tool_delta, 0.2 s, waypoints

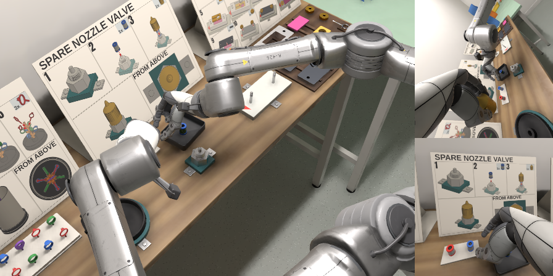R -118 957 802, -49 85 -22, -41 0 91, 15, tips 15 29 134, 16 73 136, 7 46 78, -11 44 71. L -150 821 606, -37 91 20, -28 10 -96, 28, tips 15 -28 134, 26 -72 135, 7 -73 135, -11 -47 60. Camera 1887, 0 78 63, 100 0 0

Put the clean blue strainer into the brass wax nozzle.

R496499509500501499501t500500500i500499500m500500502r501500500 L500500499500500500485t498458481i497520493m499522490r500500500
